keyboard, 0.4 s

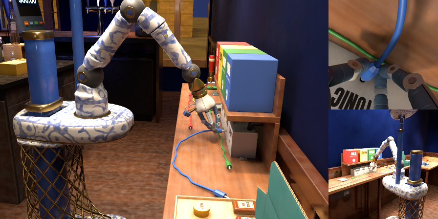R 213 455 1237, 41 91 -2, 4 1 100, 9, tips 0 -29 145, 2 0 147, -7 -1 149. Base. Camera 503, 0 29 96, 100 -1 0

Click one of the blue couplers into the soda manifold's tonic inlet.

> d7 s1 z23
